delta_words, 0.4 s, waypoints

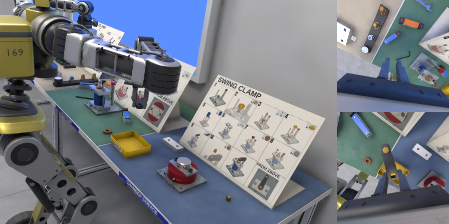R -51 416 1004, 0 100 -1, 99 0 -13, 26. L -361 369 1452, -1 100 0, 83 1 -56, 19. Base. Camera 567, 5 40 92, 99 -12 0

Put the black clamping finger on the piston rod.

R left 80 up 20 away 124 tipaway 1 cw 21 close 26 L right 0 tipaway 0 B500500500
